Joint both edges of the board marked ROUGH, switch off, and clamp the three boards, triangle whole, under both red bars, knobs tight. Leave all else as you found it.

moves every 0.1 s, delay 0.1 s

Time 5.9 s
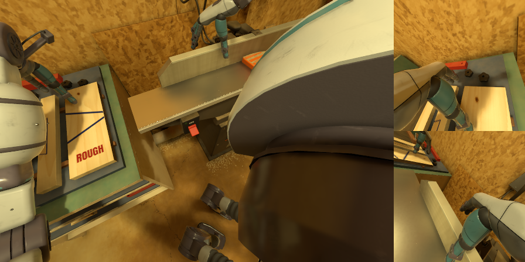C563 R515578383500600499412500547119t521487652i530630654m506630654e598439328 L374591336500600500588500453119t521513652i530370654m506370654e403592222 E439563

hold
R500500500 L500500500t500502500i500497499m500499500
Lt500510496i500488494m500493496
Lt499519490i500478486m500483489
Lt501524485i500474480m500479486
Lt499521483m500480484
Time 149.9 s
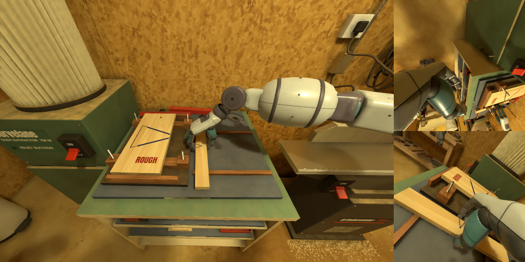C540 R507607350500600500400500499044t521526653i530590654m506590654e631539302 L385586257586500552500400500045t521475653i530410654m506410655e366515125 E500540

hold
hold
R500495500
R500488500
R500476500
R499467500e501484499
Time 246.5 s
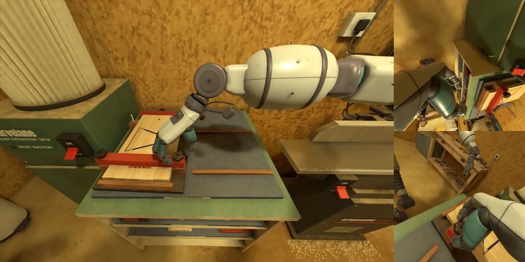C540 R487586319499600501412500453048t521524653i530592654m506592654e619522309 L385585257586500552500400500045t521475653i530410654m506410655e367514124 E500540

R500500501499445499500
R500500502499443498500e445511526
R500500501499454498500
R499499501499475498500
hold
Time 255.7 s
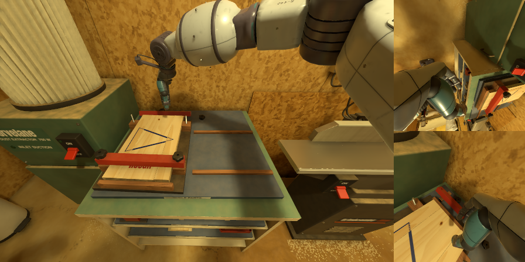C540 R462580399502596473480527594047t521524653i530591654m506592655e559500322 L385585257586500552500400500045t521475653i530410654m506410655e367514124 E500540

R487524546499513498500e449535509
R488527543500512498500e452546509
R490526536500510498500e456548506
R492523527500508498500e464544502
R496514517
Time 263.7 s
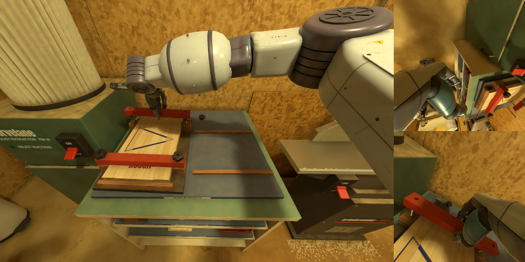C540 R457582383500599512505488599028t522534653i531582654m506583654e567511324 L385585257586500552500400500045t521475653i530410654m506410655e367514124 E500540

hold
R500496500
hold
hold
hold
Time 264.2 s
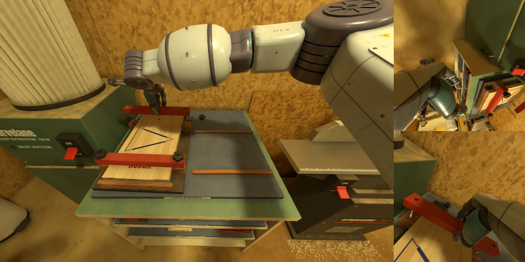C540 R457579383500599512505488599028t522534653i531582654m506583654e567508324 L385585257586500552500400500045t521475653i530410654m506410655e367514124 E500540

R500501500500499500500
R500503501499498500500
hold
R500502501
R500501500
R500503499
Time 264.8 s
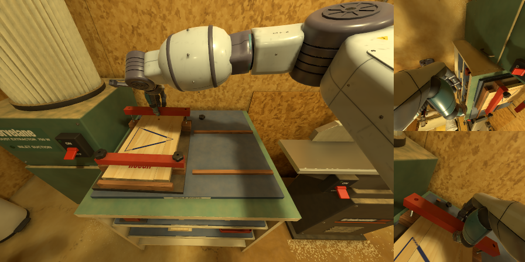C540 R457581384500599511504489599028t522534653i531582654m506583654e567509324 L385585257586500552500400500045t521475653i530410654m506410655e367514124 E500540

R500504499
R500506500
R500506500
R500507500
hold
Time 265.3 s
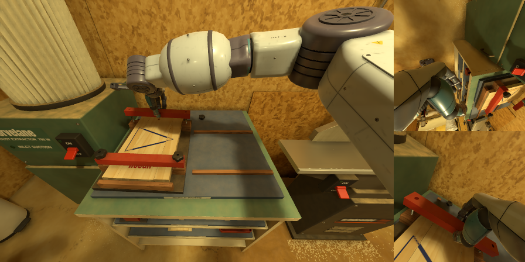C540 R457583384500599511504489599028t522534653i531582654m506583654e567511324 L385585257586500552500400500045t521475653i530410654m506410655e367514124 E500540

hold
hold
R500505501
R500511501e499504501
R500515501e498504501
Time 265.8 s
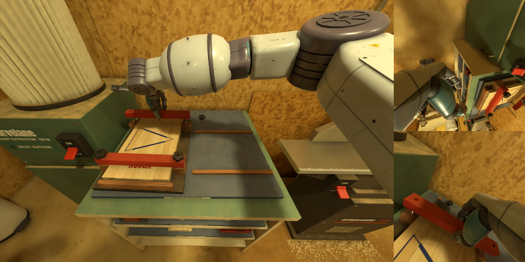C540 R457585384500599511503489599028t522534653i531582654m506583654e567512325 L385585257586500552500400500045t521475653i530410654m506410655e367514124 E500540

R500514501
R501515500
R501514500
R501509500
hold
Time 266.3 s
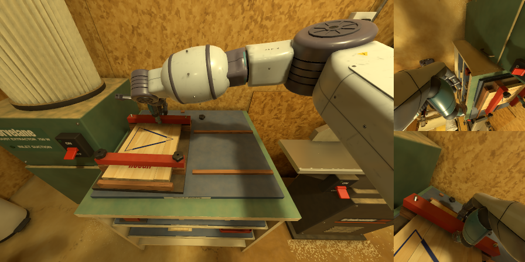C540 R457593384500599511503489599028t522534653i531582654m506582654e567515325 L385585257586500552500400500045t521475653i530410654m506410655e367514124 E500540

hold
R500501501t503526492i499485495m500491497
Rt501509498i500495499m500497499
Rt500499500i500501500m500501500
hold
Ri500501500m500501500
Rt500500499i500501500m500501500
Rt500498500i500503500m500503500
Rt500493500i500507500m500507500
Rt500492500i500508500
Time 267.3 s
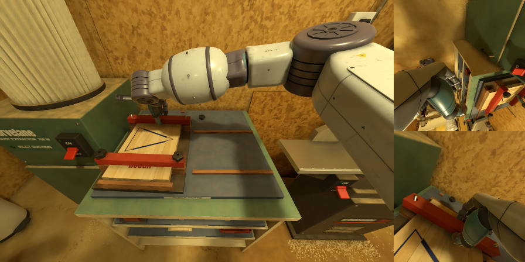C540 R457593384500599511504489599034t522530653i531584654m506585654e567516326 L385585257586500552500400500045t521475653i530410654m506410655e367514124 E500540

Rt499495500i499505500
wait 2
Rt500501500
hold
R500498500t500501500
R500487500
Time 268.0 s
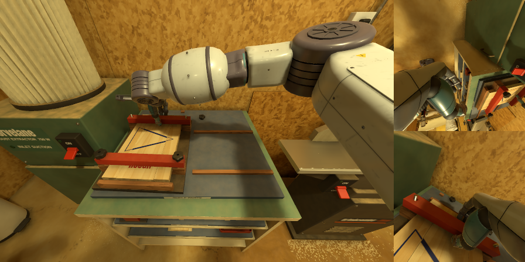C540 R457593384500599511504489599047t522524653i530591654m506591654e567516325 L385585257586500552500400500045t521475653i530410654m506410655e367514124 E500540

R500474500e502486497
R500466500e501481496
R500466499e502479495
R500480499
R500491500
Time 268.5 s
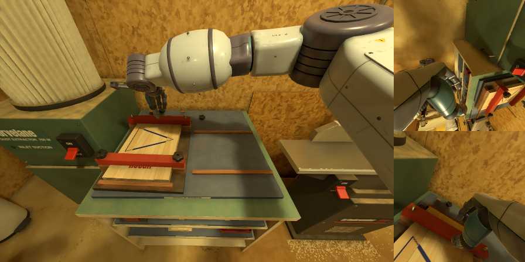C540 R457581384500599511504489599046t522525653i530591654m506591654e568510324 L385585257586500552500400500045t521475653i530410654m506410655e367514124 E500540

hold
hold
hold
R503494503495497500500t500498500i500502500m500502500
R508488506490492500500
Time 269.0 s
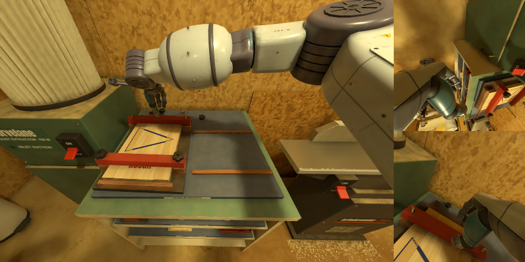C540 R457580384500599510503490599046t522525653i530591654m506591654e568509324 L385585257586500552500400500045t521475653i530410654m506410655e367514124 E500540

R525488515491485500500
R542493522495480500500e549507493
R556497528498477500500e558511490
R559497530499475500500e557514488
R559500530500474501500e555520487
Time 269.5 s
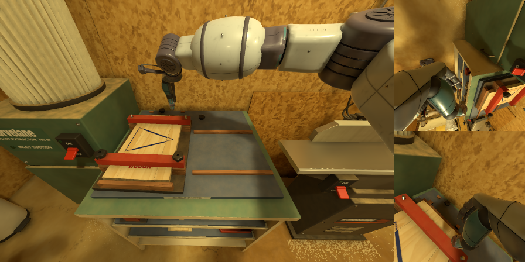C540 R474575392501600500473500596050t522523653i530593654m506593654e584510321 L385585257586500552500400500045t521475653i530410654m506410655e367514124 E500540

R558499531500473501500e548521487
R557501529500472501500e542523487
R555502528500473501500e532525490
R545513523500478501500e522528494
R533524518500484501500e513528497
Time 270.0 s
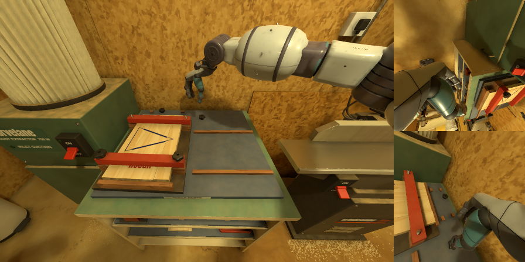C540 R503576408500600501431500572050t521523653i530593654m506593654e608523315 L385585257586500552500400500045t521475653i530410654m506410655e367514124 E500540

R519538510499491500500e505525500
R509541506
R503536501
R502526500
R502512501
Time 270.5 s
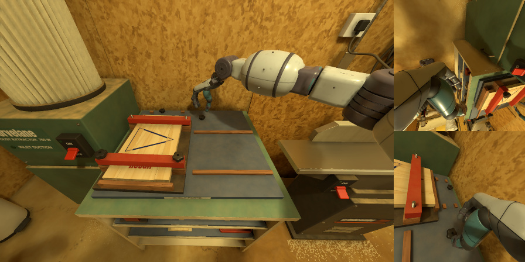C540 R509593411500600500425500566050t521523653i530593654m506593654e610533315 L385586257586500552500400500045t521475653i530410654m506410655e367514124 E500540

hold
hold
hold
R497510500
R496520501
R496525501e496509502
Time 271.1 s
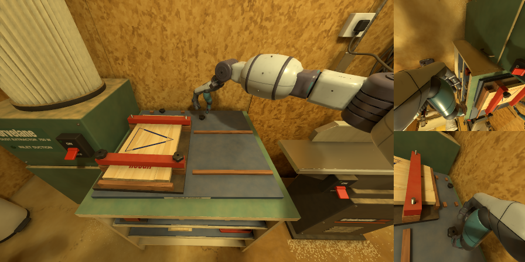C540 R509596411500600500425500567050t521523653i530593654m506593654e610536316 L385586257586500552500400500045t521475653i530410654m506410655e367514125 E500540

R499522501
R499519500
R500518499
R500511500
R500505500
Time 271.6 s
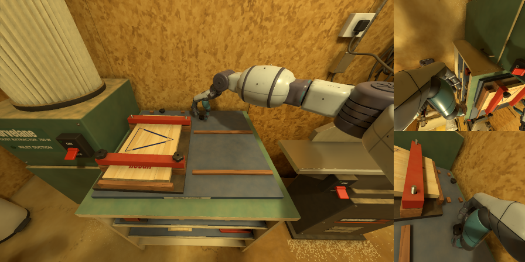C540 R508607412500600500425500567050t521523653i530593654m506593654e608541316 L385586257586500552500400500045t521475653i530410654m506410655e367514124 E500540

hold
hold
hold
Rt500504500i500498500m500497500
Rt500505500i500496500m500495500
Rt500505500
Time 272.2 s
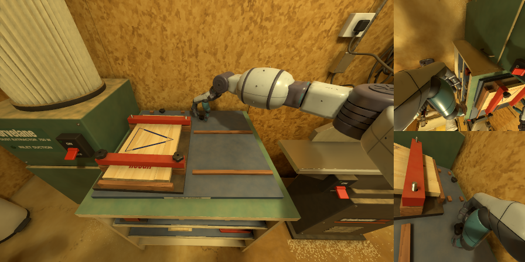C540 R508608412500600500425500567047t522525653i530593654m506592654e608541316 L385586257586500552500400500045t521475653i530410654m506410655e367514124 E500540

Rt500504500i500497500m500496500
Rt500504500i500497500m500496500
Rm500496500
Rt500504500i500497501m500496500
Rt500504500i500497501m500496500
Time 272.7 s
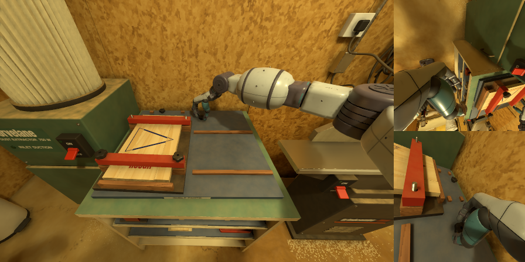C540 R508608412500600500425500567036t522530653i530587654m506585654e608541316 L385586257586500552500400500045t521475653i530410654m506410655e367514124 E500540

Rt500499500i500496500m499500500
Ri500494500m500501500
Ri500494500
Ri500495500
Ri500494500
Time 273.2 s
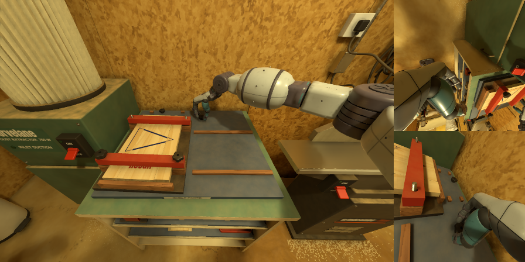C540 R508608412500600500425500567033t522530653i530581655m506585655e608541316 L385586257586500552500400500045t521475653i530410654m506410655e367514124 E500540

Rt500502500i500498500m500499500
Rt501512498i500493498m500496499
Rt501519496i500491497m500494498
Rt501517496
Rt501518495i500489496m500494498
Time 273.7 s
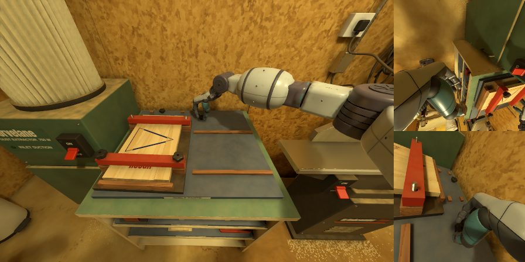C540 R508608412500600500425500567028t522532653i530578655m506583654e608541316 L385586257586500552500400500045t521475653i530410654m506410655e367514124 E500540

Rt502521494i499486495m500493498
Rt502522494i499485495
Ri499486495m500492497
hold
hold
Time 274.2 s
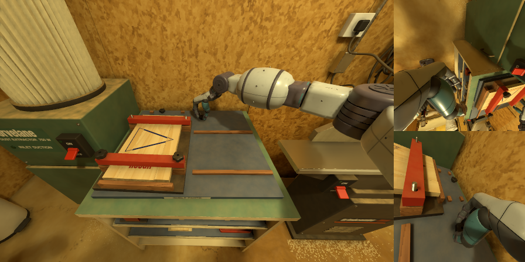C540 R508608412500600500425500567026t521533653i530577654m505583654e608541316 L385586257586500552500400500045t521475653i530410654m506410655e367514124 E500540

R500492500
R500481500500499500500
R499465499e501482500
R499455499500498500500e500476500
R499447499500497500500
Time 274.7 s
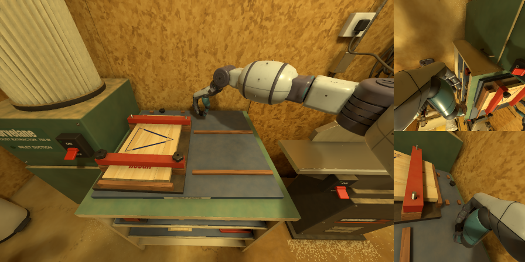C540 R507599411500600500425500566026t521533653i530576654m505583654e609538316 L385585257586500552500400500045t521475653i530410654m506410655e367514124 E500540

R499447497500496499500i500488496
R491454487498491497500
R481464476496484494500t503524493i500487496m501492497e486482505
R468479461495475491500e476483510
R461493451494468488500t504527492i499484495m501491497e468488513
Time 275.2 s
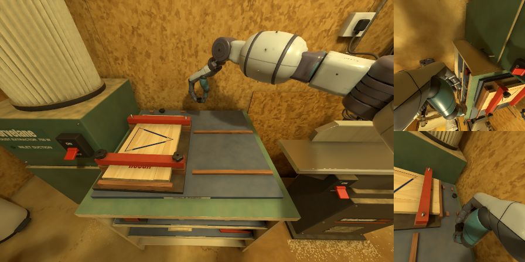C540 R503576405505600498415505552026t521533653i531576654m505583654e606527316 L385585257586500552500400500045t521475653i530410654m506410655e367514124 E500540

R458501446494463486500t504530490i498482493m501489496e461492515
R462505450495464486500t504532489i498481493e459495515
R473508465497476490500t504533488i499480492m501486495
R486511481t504532489i500481493
R497510493
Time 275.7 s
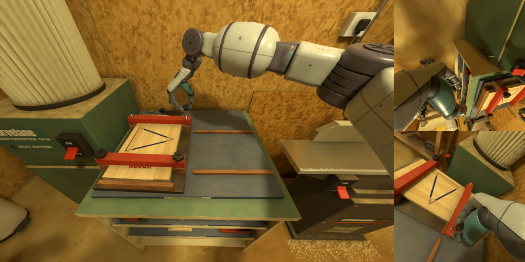C540 R487577383526597500404526504023t521536652i530574653m506583654e592523322 L385585257586500552500400500045t521475653i530410654m506410655e367514124 E500540

Rt503526492i499486495m501488496
R500501500t503522493i499489496
hold
Rm500489496
hold
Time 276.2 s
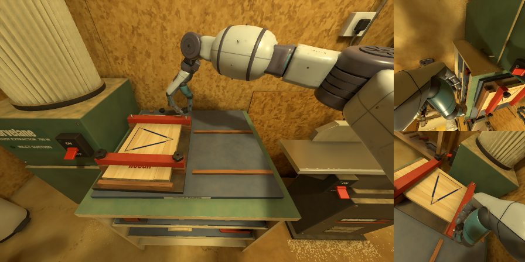C540 R487579382526597499404526504023t522535653i531574654m506583654e591524322 L385585257586500552500400500045t521475653i530410654m506410655e367514124 E500540

R500501500
R499505498
R498508495
R499510495
R500508498
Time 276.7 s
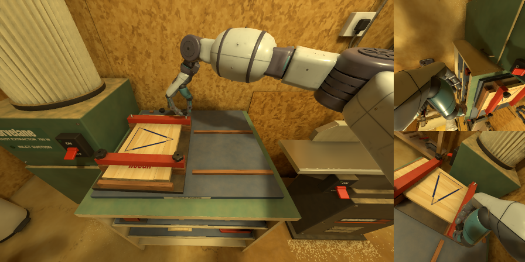C540 R486581380526597499404526504023t522535653i530574654m505583654e591525322 L385585257586500552500400500045t521475653i530410654m506410655e367514124 E500540

R502505500
R504502501
R504501500500500502500
R503501499500500505500
R505501499500500510500t502525492i499486495m501487496
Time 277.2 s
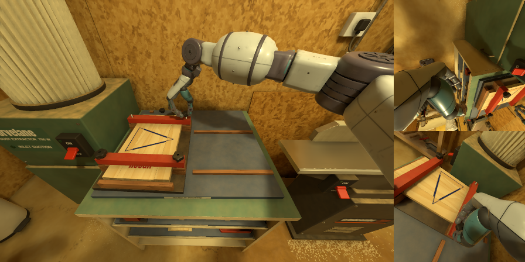C540 R487583380524597499403524504023t522536653i531574654m505583654e593527322 L385585257586500552500400500045t521475653i530410654m506410655e367514124 E500540

R506500500500500514500t502529490i499484494m502486495e525516492
R507501500501500516500t503532489i499481493m502485495e530520489
R507502501501500515500e527521489
R505505500500500510500i498482493
R502507501
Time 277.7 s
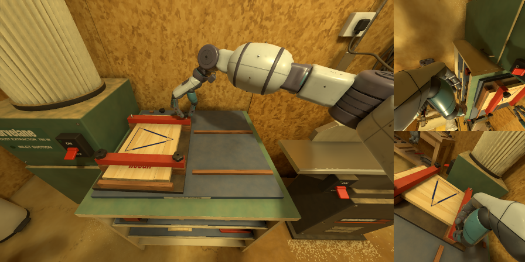C540 R488584380502600500400502504022t522536653i531573654m506584654e604535318 L385585257586500552500400500045t521475653i530410654m506410655e367514124 E500540

R500507501
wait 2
Rt501523492i500487495m500488496
Rt500508498i500495499m500496499
Rt500499500i500501500m501500500
Rm501501500
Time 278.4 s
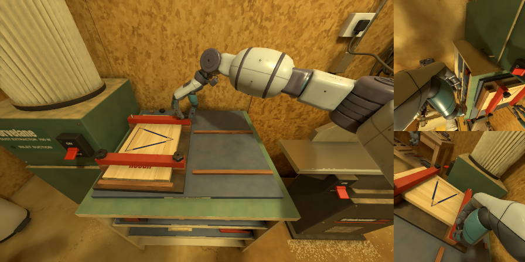C540 R488585380500600500400500503022t523536653i530573654m506584654e606538318 L385585257586500552500400500045t521475653i530410654m506410655e367514124 E500540

Ri499501500
Rt500499500m500501500
Rt500497500i499502500m500502500
Rt499493500i500510500m500506500
Rt499490500i500518499m499511499
Rt499492500i500519499m499508499
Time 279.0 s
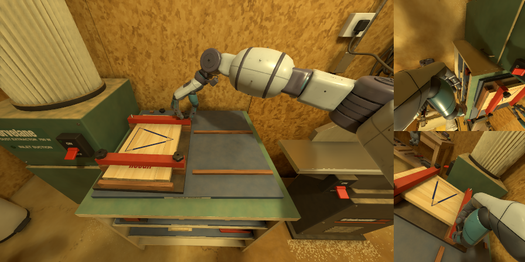C540 R488585380500600500400500503031t523532653i529579654m506588655e606538318 L385585257586500552500400500045t521475653i530410654m506410655e367514124 E500540

Rt499496500i500509500m499503500
Ri500501501m500498500
Ri500497501m500497500
Rm500497500
R499500499i500498500
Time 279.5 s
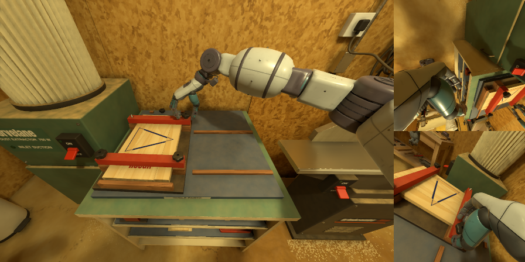C540 R489586380500600500400500504049t522524653i529593654m506594654e605538318 L385585257586500552500400500045t521475653i530410654m506410655e367514124 E500540

R495499497
R490498495
R484498492
R480499491
R479500493e488496505
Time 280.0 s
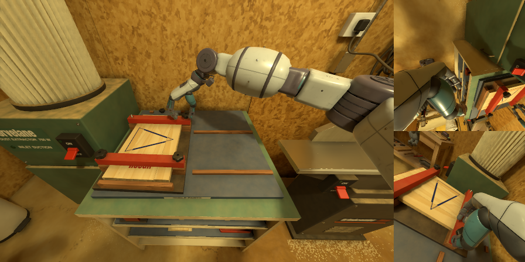C540 R484585378500600500400500504049t522523653i529591654m506592654e604538318 L385585257586500552500400500045t521475653i530410654m506410655e367514124 E500540

R479500498t499502500
R480500506t498503500
R483500513t498504500
R490500520t497504500
R499500523t494503499
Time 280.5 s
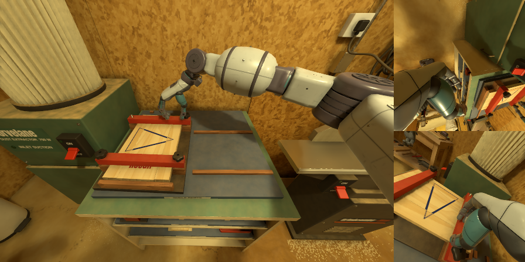C540 R475585379501600500400501504046t526525653i529591654m506592654e596537321 L385585257586500552500400500045t521475653i530410654m506410655e367514125 E500540

R508501522t492499500
R516502518e503500499
R521502511t494492501
R524502504t497487501
R523502494t500484502
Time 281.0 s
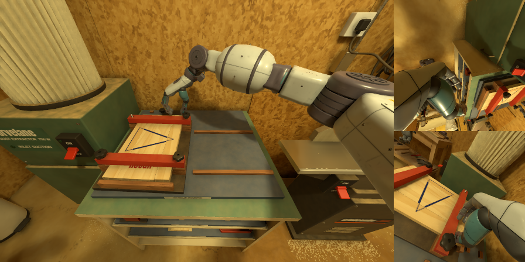C540 R479584387500600500400500504036t516536651i529591654m506592654e593537322 L385585257586500552500400500045t521475653i530410654m506410655e367514124 E500540

R520502486t504483502
R512501480t509487502
R503500478t510494501
R494500481t506501500e507496497
R487501485t502506500e501495499
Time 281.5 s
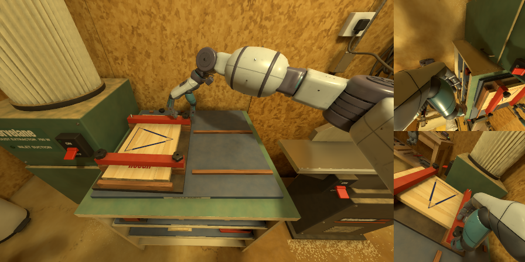C540 R484585380500600500400500504055t521516654i529591654m506592654e602538319 L385585257586500552500400500045t521475653i530410654m506410655e367514124 E500540

R483500492t500507499
R480500498t499506499
R481500507t499505499
R483500513t498506500
R491500519t496506500
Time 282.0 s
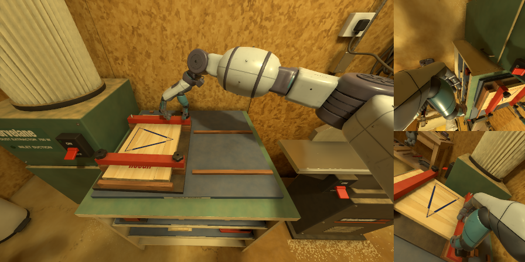C540 R476585378500600500400500504049t526522653i529591654m506592654e598537321 L385585257586500552500400500045t521475653i530410654m506410655e367514125 E500540

R499500522t493503500
R508501522t492500500e494500502
R515502518t492495500e502500499
R521502512t494492501e509501497
R524502504t497488501e515503495
